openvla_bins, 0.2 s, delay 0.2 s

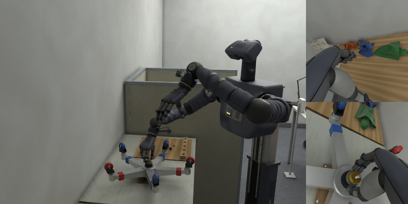R -22 342 1794, 0 96 27, -48 23 -84, 35, tips 15 22 124, 23 71 126, 7 72 125, -10 40 66, -22 39 59. L 73 67 1266, 0 97 26, 90 -11 42, 96, tips 15 12 123, 21 -106 124, 4 -106 125, -13 -107 122, -28 -104 102. Base. Camera 1672, 0 -97 -26

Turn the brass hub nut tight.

128 128 128 128 54 108 93 128 128 128 128 128 128 128 128 128 128 128 128 128 128 128 128 128 128 128 128 128 255 128 128 128 128 128 128 128 128 128 128 128 128 128 128 128 128 128 128
